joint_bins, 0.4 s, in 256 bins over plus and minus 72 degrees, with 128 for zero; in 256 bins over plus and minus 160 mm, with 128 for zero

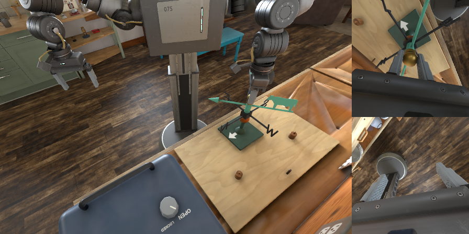R joints -20 129 20 128 -62 25 148, 379 -430 302, 0 0 -100, 0 -100 0, 110. L joints 118 31 -117 120 -68 15 69, 460 222 232, 0 0 -100, -96 30 0, 31. Torso joints 840. Camera 936 -57 679, -67 -2 -74, 5 100 -7

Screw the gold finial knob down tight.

128 128 128 128 128 128 128 255 131 127 123 129 132 129 37 57 128
